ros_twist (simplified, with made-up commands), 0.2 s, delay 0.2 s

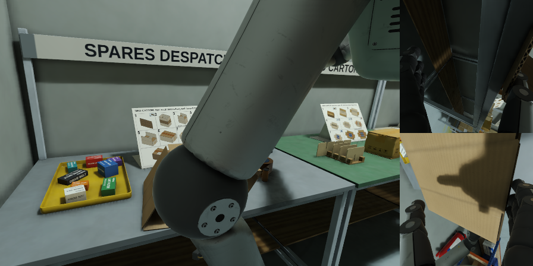R 444 -53 1021, 28 49 -82, -42 -71 -57, 126, tips 0 -76 145, 23 73 147, 0 73 147, -23 73 147. L 386 63 763, 74 -55 -39, 31 -24 92, 126, tips 0 76 145, 23 -74 147, 0 -74 147, -23 -74 147. Base. Camera 17 515 1247, 70 -67 -25, -68 -73 3

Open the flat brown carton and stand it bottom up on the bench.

right_twist: {linear: {x: 0.065, y: 0.117, z: 0.040}, angular: {x: -0.02, y: 0.02, z: 0.00}}
right_gripper: {position: 0.126}
right_thumb: {thumb_x: 0.000, thumb_y: 0.000, thumb_z: 0.000}
right_index: {index_x: 0.000, index_y: 0.000, index_z: 0.000}
right_middle: {middle_x: 0.000, middle_y: 0.000, middle_z: 0.000}
right_ring: {ring_x: 0.000, ring_y: 0.000, ring_z: 0.000}
left_twist: {linear: {x: 0.000, y: 0.000, z: 0.000}, angular: {x: 0.00, y: 0.00, z: 0.00}}
left_gripper: {position: 0.117}
left_thumb: {thumb_x: 0.000, thumb_y: 0.000, thumb_z: 0.000}
left_index: {index_x: 0.000, index_y: 0.000, index_z: 0.000}
left_middle: {middle_x: 0.000, middle_y: 0.000, middle_z: 0.000}
left_ring: {ring_x: 0.000, ring_y: 0.000, ring_z: 0.000}
cmd_vel: {linear: {x: 0.000, y: 0.000}, angular: {z: 0.00}}
